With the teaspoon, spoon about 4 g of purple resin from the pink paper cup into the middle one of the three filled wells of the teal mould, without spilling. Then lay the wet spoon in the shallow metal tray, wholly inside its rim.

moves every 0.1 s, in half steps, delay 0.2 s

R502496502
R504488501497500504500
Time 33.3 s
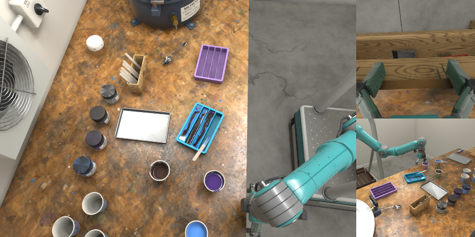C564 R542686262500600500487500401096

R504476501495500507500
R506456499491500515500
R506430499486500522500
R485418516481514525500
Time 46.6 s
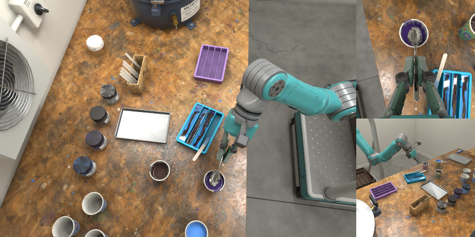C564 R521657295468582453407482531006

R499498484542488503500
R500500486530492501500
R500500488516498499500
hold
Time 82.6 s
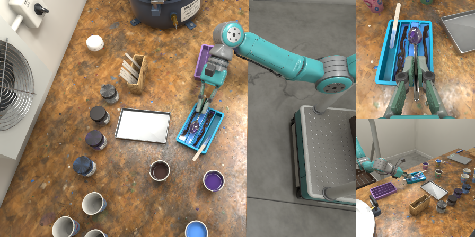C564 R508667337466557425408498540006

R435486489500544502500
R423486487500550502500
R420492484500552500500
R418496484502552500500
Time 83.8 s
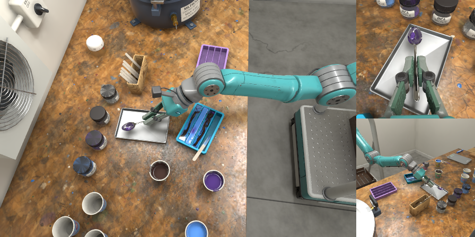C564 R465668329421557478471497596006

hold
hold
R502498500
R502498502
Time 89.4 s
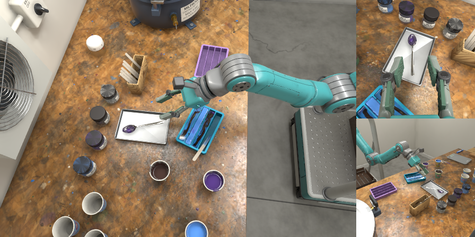C564 R480651330418556491478484596041

done
